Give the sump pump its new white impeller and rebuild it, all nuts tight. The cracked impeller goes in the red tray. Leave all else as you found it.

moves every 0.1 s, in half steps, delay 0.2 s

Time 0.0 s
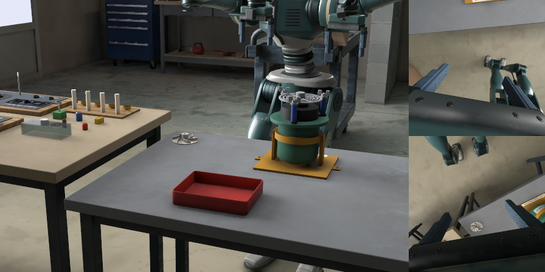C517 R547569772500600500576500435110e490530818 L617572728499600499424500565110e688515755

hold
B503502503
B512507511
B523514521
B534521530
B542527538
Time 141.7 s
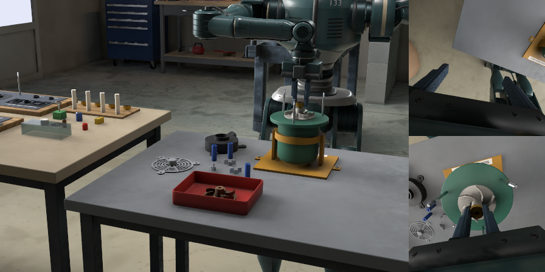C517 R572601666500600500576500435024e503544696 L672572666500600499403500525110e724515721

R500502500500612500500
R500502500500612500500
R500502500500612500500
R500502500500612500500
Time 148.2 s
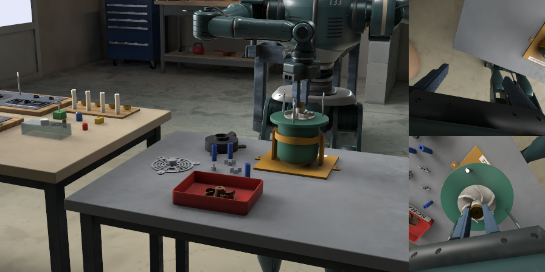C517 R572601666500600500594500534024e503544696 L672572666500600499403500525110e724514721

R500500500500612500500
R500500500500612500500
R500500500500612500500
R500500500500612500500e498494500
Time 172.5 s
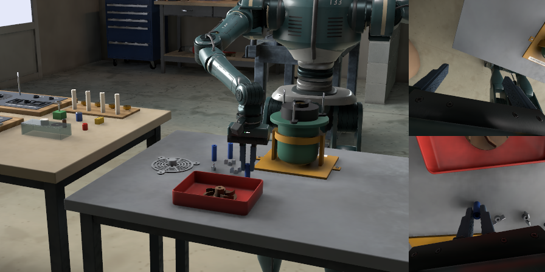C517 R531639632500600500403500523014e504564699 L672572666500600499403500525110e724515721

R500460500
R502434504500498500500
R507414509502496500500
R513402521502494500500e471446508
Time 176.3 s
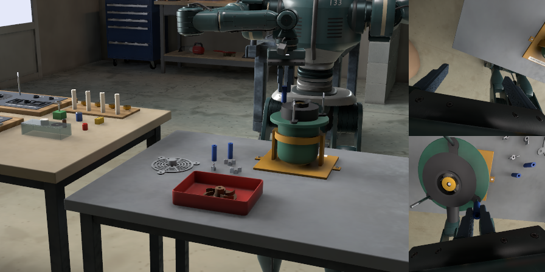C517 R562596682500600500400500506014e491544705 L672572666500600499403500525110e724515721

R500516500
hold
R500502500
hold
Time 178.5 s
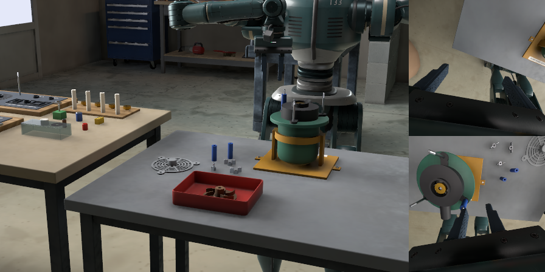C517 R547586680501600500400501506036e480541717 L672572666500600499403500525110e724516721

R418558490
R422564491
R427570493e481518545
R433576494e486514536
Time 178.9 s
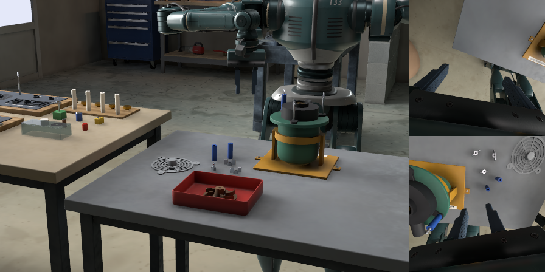C517 R526599676501600500400501506036e472546729 L672572666500600499403500525110e724516721

R439580493e493522525
R449584494
R461586495
R473578497
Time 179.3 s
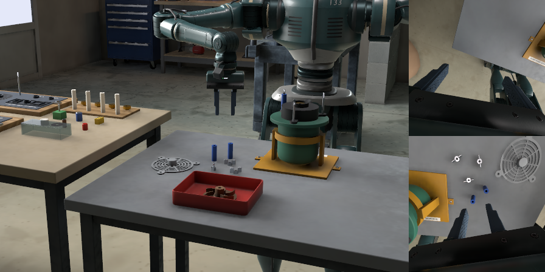C517 R514615675500600500400500506036e470551736 L672572666500600499403500525110e724516721

R486560498
R496538498
R500516500
hold
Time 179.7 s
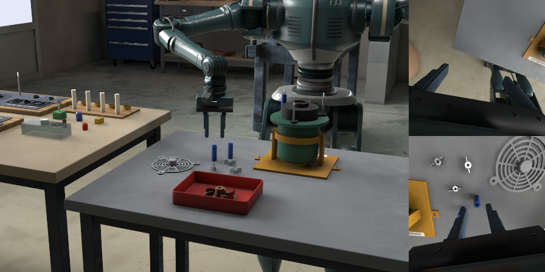C517 R508630674500600500400500506036e470556736 L672572666500600499403500525110e724516721

hold
R500516500
R500534500
R502534502
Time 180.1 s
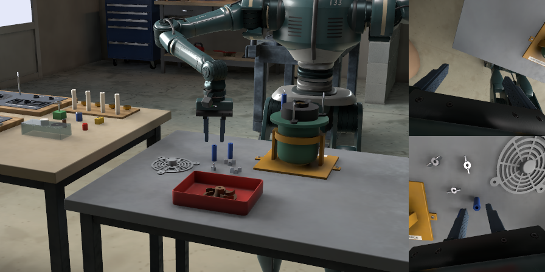C517 R508632674500600500400500506036e470557736 L672572666500600499403500525110e724516721

R500524500
R500516500
R502510500
hold
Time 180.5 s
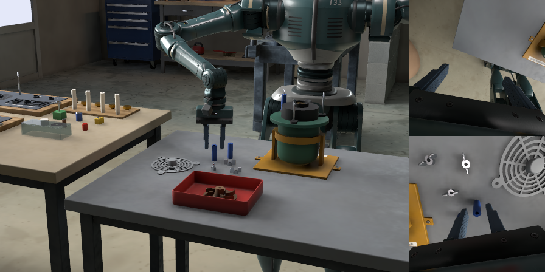C517 R508638674500600500400500506036e471559735 L672572666500600499403500525110e724516721

R500502500
hold
hold
R500500500500500500464
hold
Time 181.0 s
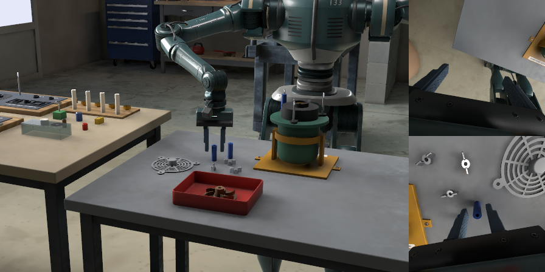C517 R509639674500600500400500506036e471559735 L672572666500600499403500525110e724516721

hold
hold
hold
hold
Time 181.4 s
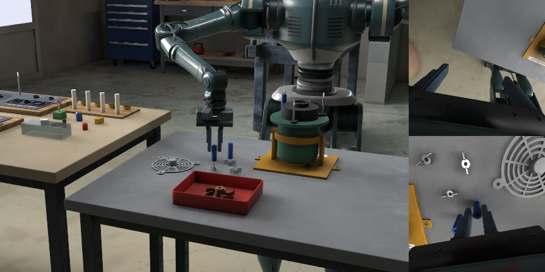C517 R509639674500600500400500506015e471559735 L672572666500600499403500525110e724516721

R500496500
R500480500
R500460500
R506436499
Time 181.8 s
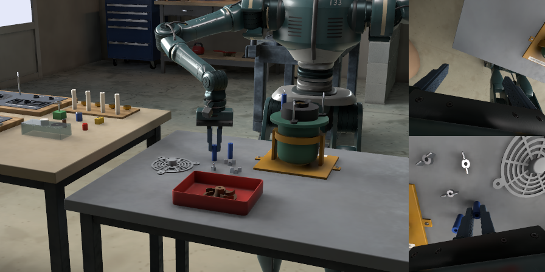C517 R508637674500600500400500506015e471559735 L672572666500600499403500525110e724516721

R514418498e494464499
R528408497
R542406497
R556412495
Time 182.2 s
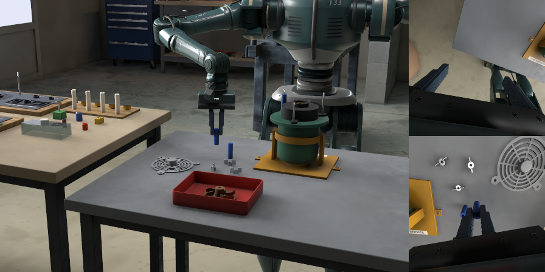C517 R513618674500600499400500506015e470552735 L672572666500600499403500525110e724515721

R564418494
R574426495
R580432494
R586440492
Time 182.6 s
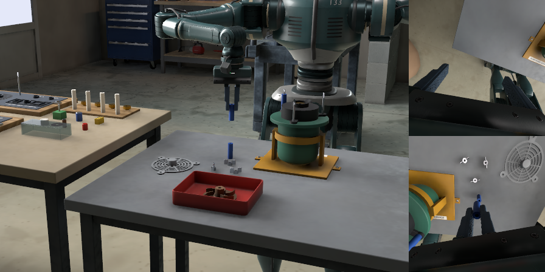C517 R526602673500600500400500506015e473547727 L672572666500600499403500525110e724516721

R590444491
R592450493e550472429
R596454492e556470433
R598460492
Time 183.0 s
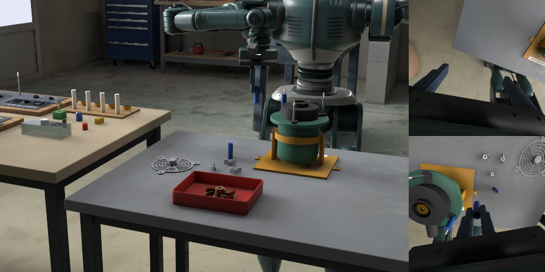C517 R546589672500600500400500506015e483542713 L672572666500600499403500525110e724515721

R600464492500500500500
R600468492
R602476492
R602486492
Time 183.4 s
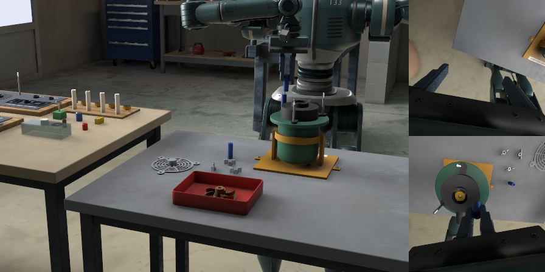C517 R571580671500600500400499506015e499536699 L672572666500600499403500525110e724516721

R598496492
R572510493
R544520495
R520516498
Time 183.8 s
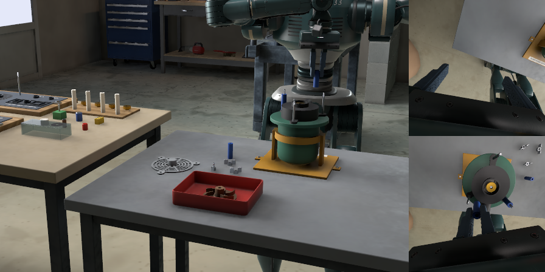C517 R588580670499600500400499506015e516535691 L673572666500600499403500525110e724515721

hold
hold
hold
hold
R500502500
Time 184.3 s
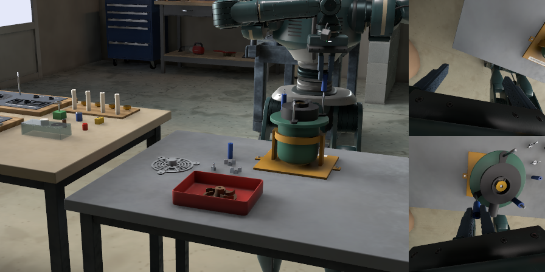C517 R590582670500600500400500506015e518536690 L672572666500600499403500525110e724516721

R502506502
R502510502
R500514500
R500516500
R500518500
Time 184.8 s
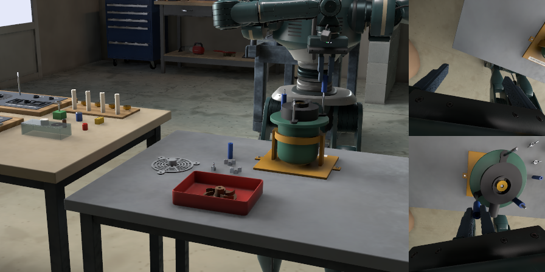C517 R591584670500600500400500506015e518537690 L672572666500600499403500525110e724516721

R500518500
R498518500
hold
R500504500
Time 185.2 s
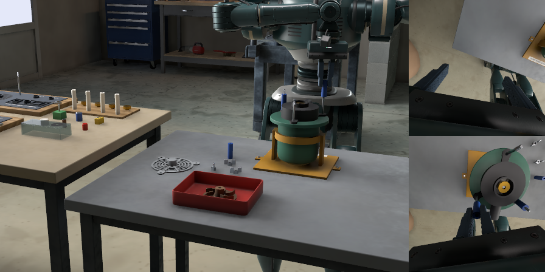C517 R591588670500600500400500506015e518539690 L672572666500600499403500525110e724516721

hold
hold
R500524500
R500546500
R500548500
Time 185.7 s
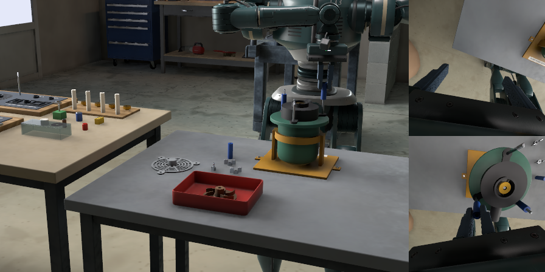C517 R591591670500600500400500506015e518540690 L672572666500600499403500525110e724516721

R502536500
R500524500
R500516500
R500508500
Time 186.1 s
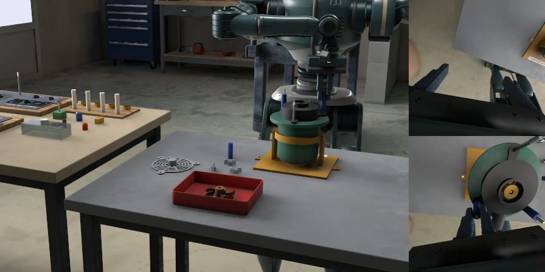C517 R591599670500600500400500506015e518544690 L672572666500600499403500525110e724516721

hold
hold
R500502500500500500521
hold
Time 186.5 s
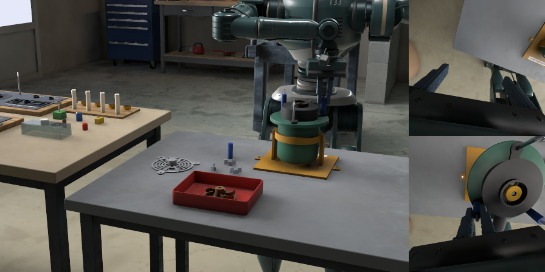C517 R591600670500600500400500506015e518545690 L672572666500600499403500525110e724516721

R500500500
hold
hold
hold
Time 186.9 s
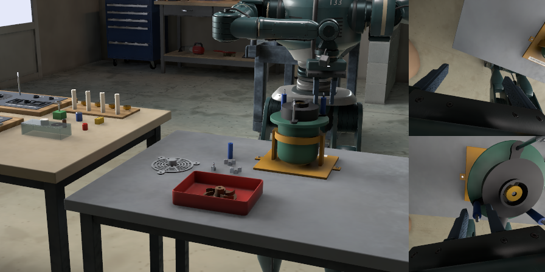C517 R591600670500600500400500506036e518545690 L672572666500600499403500525110e724516721

R500492500
R500478500
R500462500
R500450500
R480448502
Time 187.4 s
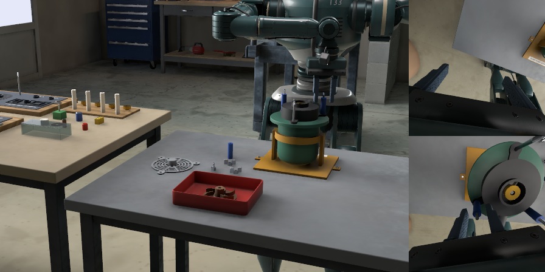C517 R591597670500600500400500506036e518543690 L672572666500600499403500525110e724516721

R447452508
R415466514
R399482516
R395496517
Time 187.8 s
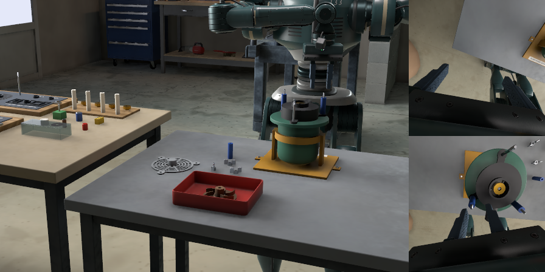C517 R583586671500600500400500506036e508538694 L673572666500600499403500525110e724516721

R395504519
R397514518
R397526516
R401536516
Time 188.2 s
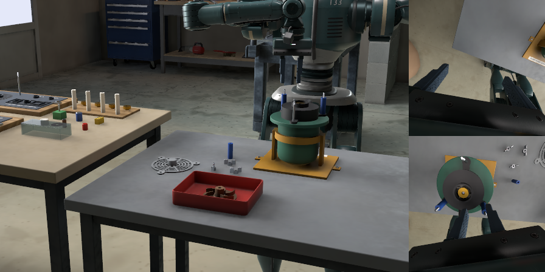C517 R557586675500600500400500506036e489540707 L672572666500600499403500525110e724516721

R407546515
R415558514
R423570513
R433582512e472522556
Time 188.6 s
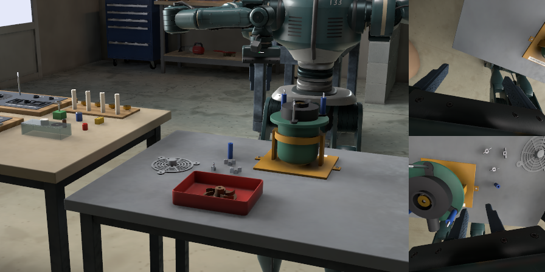C517 R538594677500600500400500506036e476545723 L672572666500600499403500525110e724516721

R447590508
R460594505
R472598503500500500500
R482588502
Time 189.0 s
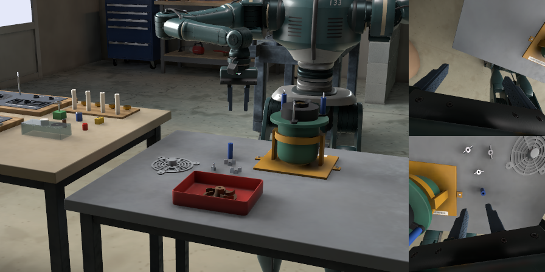C517 R525613679500600500400500506036e471551732 L672572666500600499403500525110e724516721

R492566503
R500540502
R502516500
R500502498
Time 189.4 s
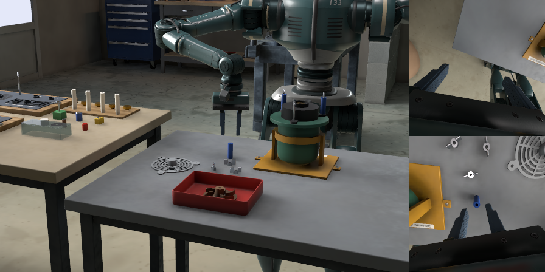C517 R521630680500600500400500506036e472557733 L672572666500600499403500525110e724516721

hold
R500500500
R500510500
R500526500
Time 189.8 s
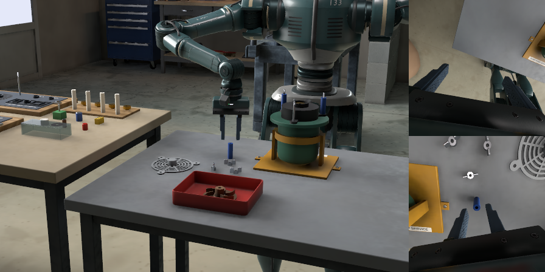C517 R521631680500600500400500506036e472557733 L672572666500600499403500525110e724516721

R502534500
R502530500
R500520502
R500512500
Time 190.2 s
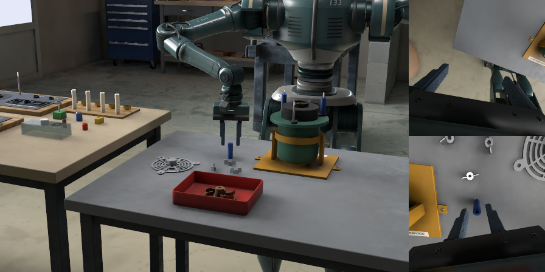C517 R521637680500600500400500506036e473560732 L672572666500600499403500525110e724516721

R500506500
R500504500
hold
hold
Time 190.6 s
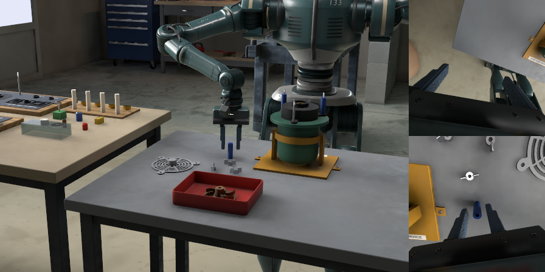C517 R521639680500600500400500506036e473561732 L672572666500600499403500525110e724516721

hold
R500498500500500500464
hold
hold
hold
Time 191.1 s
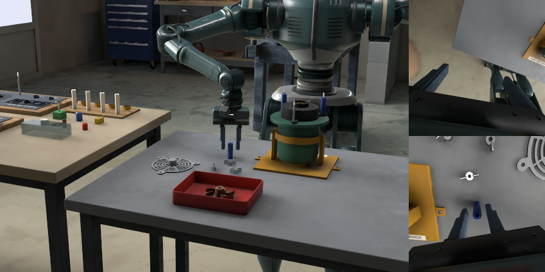C517 R521639680500600500400500506021e473561732 L672572666500600499403500525110e724516721

hold
hold
R500490500
R500472500
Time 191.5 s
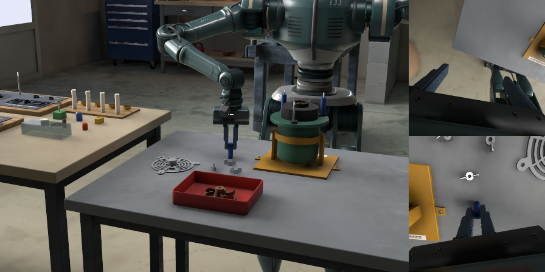C517 R521639680500600500400500506015e473561732 L672572666500600499403500525110e724516721

R500448498e492472503
R503426496
R511412493
R520406485
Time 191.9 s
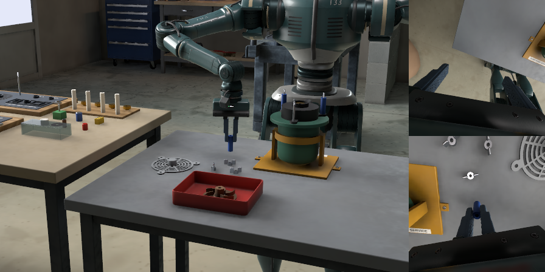C517 R522628679500600500400500506015e472556733 L672572666500600499403500525110e724515721

R530406478
R539408471
R546414464
R553422459e531464440
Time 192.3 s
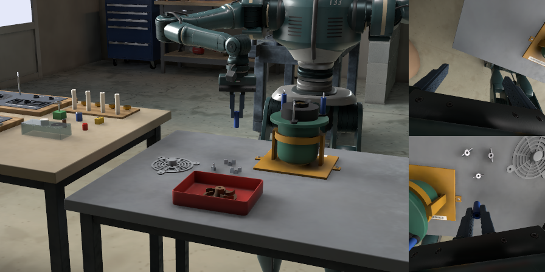C517 R528608675500600500400500506015e473549727 L672572666500600499403500525110e724515721

R559430457
R563436452
R568442447
R572448445
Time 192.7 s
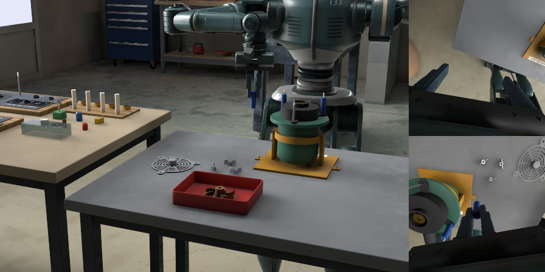C517 R543590664500600500400500506015e483542713 L672572666500600499403500525110e724516721

R576458444
R576468444
R567484452
R548500464
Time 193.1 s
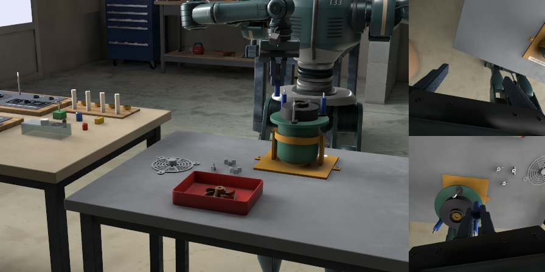C517 R558582654500600501400500506015e499537699 L672572666500600499403500525110e724516721

R528510479
hold
hold
hold
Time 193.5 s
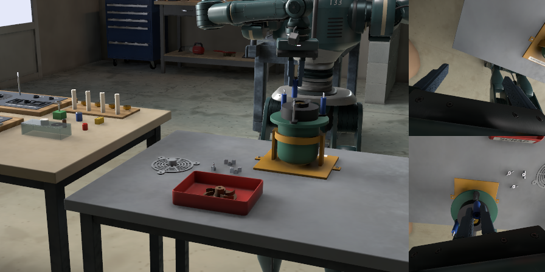C517 R565582649500600500400500506015e506537695 L672572666500600499403500525110e724516721

R500500500
hold
R500502498
R500506498
R500512500
R500516500
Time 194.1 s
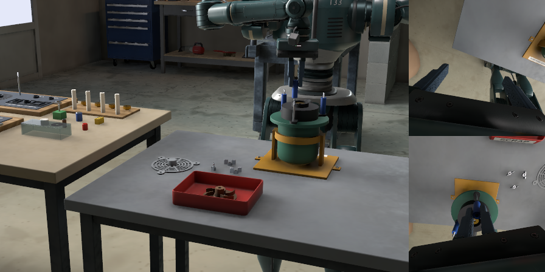C517 R565583649500600500400500506015e506537695 L672572666500600499403500525110e724516721

R500518500
R500518500
R500518500
R500514500
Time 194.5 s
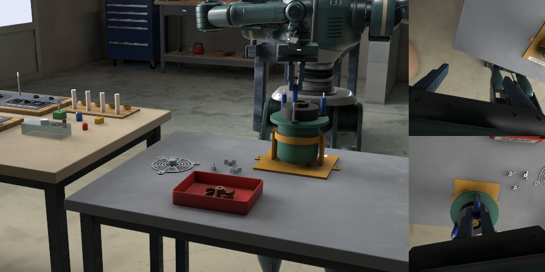C517 R565586649500600500400500506015e506539695 L672572666500600499403500525110e724516721

hold
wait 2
R498504500
R498502500
R496502500
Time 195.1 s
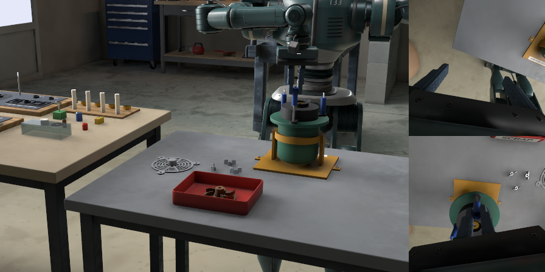C517 R565588649500600500400500506015e506540695 L672572666500600499403500525110e724516721

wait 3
R498504500
R500504500
hold
hold
R500504498
R502502498
